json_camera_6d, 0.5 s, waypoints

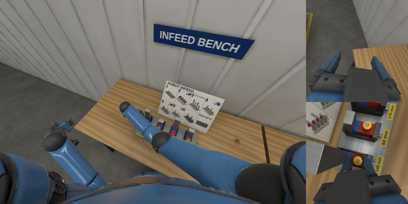R -60 151 849, 49 53 69, 0 79 -61, 37. L -517 137 632, -56 -9 82, 68 -61 40, 94. Base. Camera 850, 0 -61 -80
{"right": {"position": [-0.060, 0.151, 0.849], "rotation": [0.869, -0.302, -0.391, 0.002, 0.794, -0.608], "gripper": 0.037}, "left": {"position": [-0.517, 0.137, 0.632], "rotation": [-0.465, -0.787, -0.406, 0.683, -0.610, 0.401], "gripper": 0.094}, "base": [0.000, 0.000, 0.000]}

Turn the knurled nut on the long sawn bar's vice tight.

{"right": {"position": [-0.060, 0.152, 0.848], "rotation": [0.501, -0.865, 0.034, 0.817, 0.460, -0.347], "gripper": 0.035}, "left": {"position": [-0.516, 0.138, 0.630], "rotation": [-0.464, -0.786, -0.407, 0.683, -0.611, 0.400], "gripper": 0.094}, "base": [0.000, 0.000, 0.000]}
